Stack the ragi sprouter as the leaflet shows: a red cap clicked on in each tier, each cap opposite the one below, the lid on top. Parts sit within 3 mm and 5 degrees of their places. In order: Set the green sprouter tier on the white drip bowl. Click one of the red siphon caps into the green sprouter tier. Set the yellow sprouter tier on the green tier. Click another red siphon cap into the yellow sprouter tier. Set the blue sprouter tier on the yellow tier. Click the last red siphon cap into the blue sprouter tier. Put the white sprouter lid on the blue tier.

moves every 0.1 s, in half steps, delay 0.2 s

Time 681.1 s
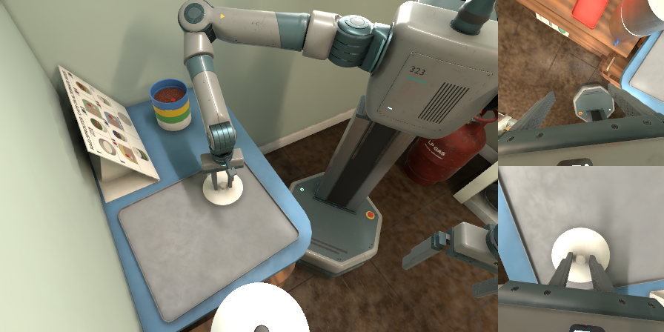C554 R488723382500600500403500477040e469615455 L605651288500600500408500539128e690590282

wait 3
R499482506
R495466513
R482444531
R467428552
R450422577
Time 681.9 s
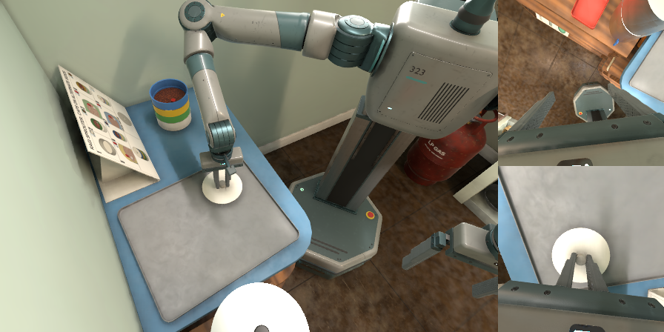C554 R487721383500600500403500477024e470614457 L605651288500600500408500539128e690590281

R438422594
R433426602502500501500
R431426606e557510608
R431428606e559516597
R431426606e557516585
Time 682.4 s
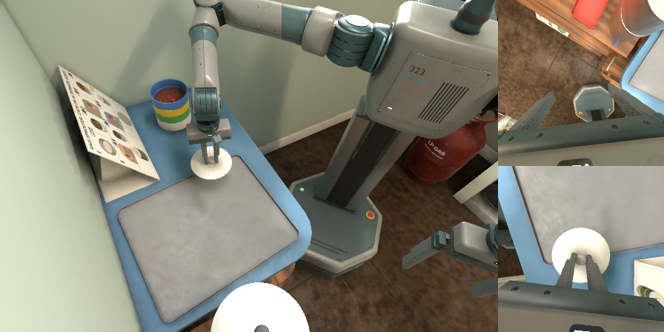C554 R476705399500600499403500477024e479613482 L605651288500600500408500539128e690590281

R430426607e553514571
R430428607e547508558
R427430608e544508551
R427434608
R426442610
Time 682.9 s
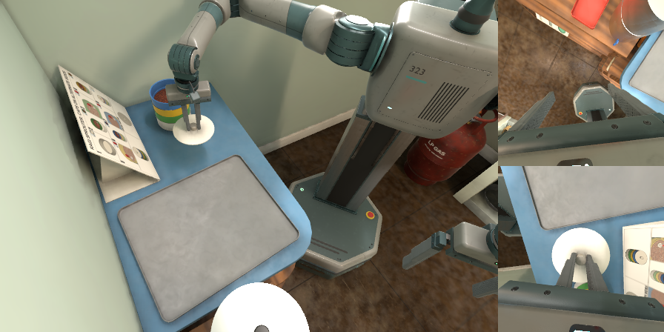C554 R460688423500600499403500476024e492617502 L605651288500600500408500539128e690590281

R425450611e524494526
R427466608e516496516
R432484599e513504513
R447500578
R463510555
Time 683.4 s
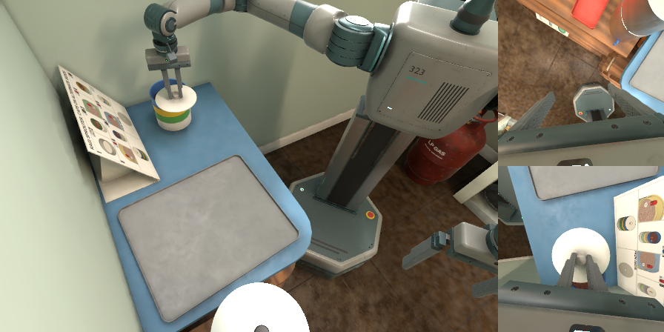C554 R443677447501600499403501476024e500617510 L605651288500600500408500539128e690590281

R481510528
hold
hold
hold
hold
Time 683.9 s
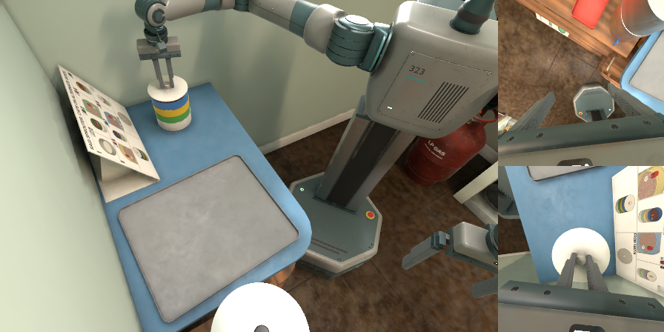C554 R435678459500600500403500477024e502617512 L605651288500600500408500539128e690590281

R499502518
R494508534
R492514542
R494520538
R497522524
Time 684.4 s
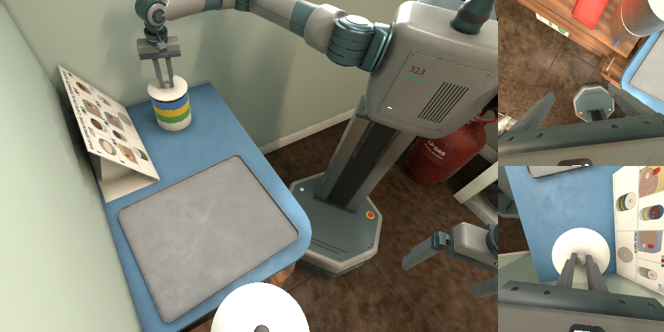C554 R434679461500600500403500477024e502617512 L605651288500600500408500539128e690590281

R500522512
R501520503
R502518501
R502514501
R503510502
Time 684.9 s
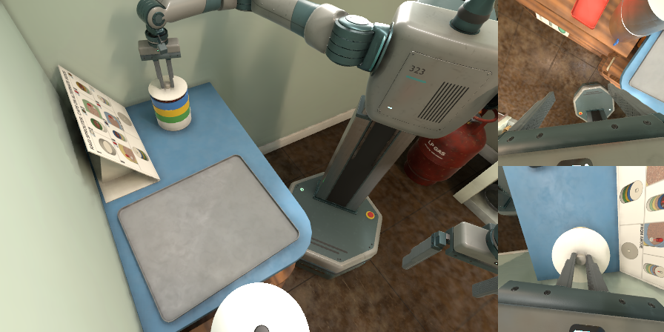C554 R433684466500600500403500477024e504618514 L605651288500600500408500539128e690590281

R503506502
hold
hold
hold
R503498499500500500515
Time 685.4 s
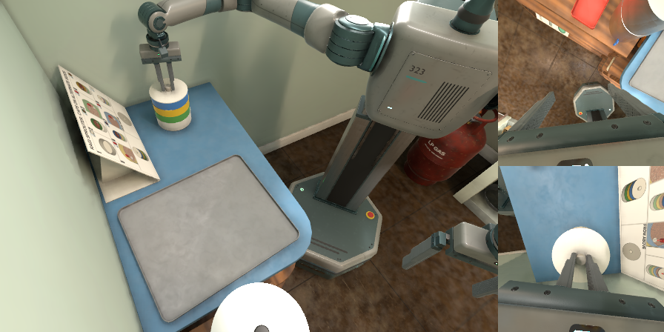C554 R433687466500600500403500477024e504618514 L605651288500600500408500539128e690590281

R503498499500500500510
hold
hold
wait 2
R503480502e498502499
R506460501e500500500
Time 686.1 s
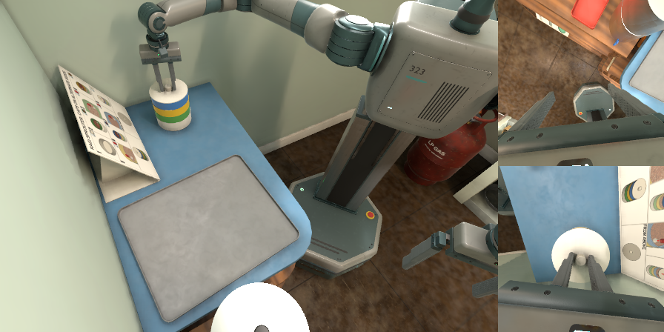C554 R433687466500600500403500477034e504618513 L605651288500600500408500539128e690590281

R523436497e506492506
R547422491500500500540e515490514
R582426483500500500540e532480528
R608440478500500500539e547466539
R624464475e551474539
